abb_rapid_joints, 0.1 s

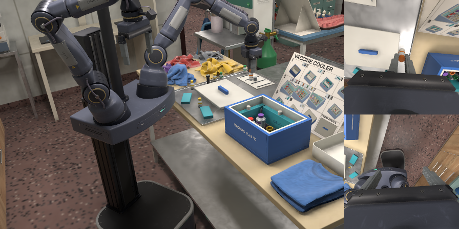R joints -51 -1 -24 85 -19 105 24, 332 -201 504, 0 0 -100, 0 -100 0, 110. L joints 37 26 2 86 -21 58 38, 419 503 198, 0 0 -100, 89 -46 0, 15. Torso joints 582. Base. Camera 1124 -1027 883, -56 68 -48, 80 59 -10
T_ROB_R: MoveAbsJ [-51.5,-1.5,-24.1,85.3,-19.0,104.9,24.0], vmax, fine, tool0;
T_ROB_R: g_MoveTo 110.0;
T_ROB_L: MoveAbsJ [36.8,26.0,2.4,85.9,-20.8,58.1,37.6], vmax, fine, tool0;
T_ROB_L: g_MoveTo 15.4;
Set_torso [581.5];
Set_base [0.0,0.0,0.0];

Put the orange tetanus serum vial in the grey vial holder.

T_ROB_R: MoveAbsJ [-51.5,-1.6,-24.1,85.4,-19.0,104.8,24.0], vmax, fine, tool0;
T_ROB_L: MoveAbsJ [31.6,27.6,5.2,85.5,-23.4,59.6,46.1], vmax, fine, tool0;
T_ROB_L: g_MoveTo 0.0;
